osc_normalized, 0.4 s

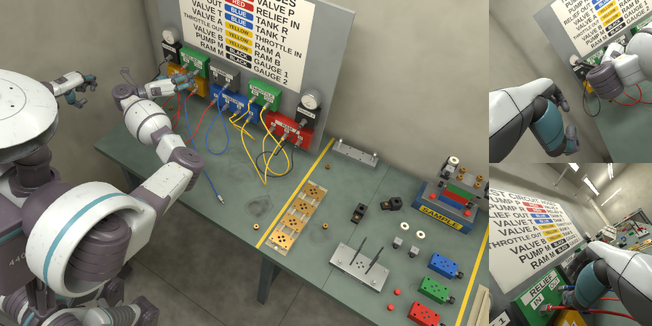R 800 207 1027, 97 -8 -22, -1 -94 34, 34, tips 21 31 153, 33 85 154, 9 85 154. L 518 458 1005, 43 0 -90, -90 0 -43, 19, tips 24 -30 133, 25 -86 135, 9 -55 92. Base. Camera -65 -650 2067, 50 32 -80, 56 -83 2

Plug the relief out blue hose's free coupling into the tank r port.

[0.019, -0.010, -0.007, 0.093, -0.003, 0.000, 0.38, 0.000, 0.000, 0.000, 0.000, 0.000, 0.000, 0.000, 0.000, 0.000, 0.000, 0.000, 0.000, 0.000, 0.000, 0.000, 0.68, 0.000, 0.000, 0.000, 0.000, 0.000, 0.000, 0.000, 0.000, 0.000, 0.000, 0.000, 0.000]
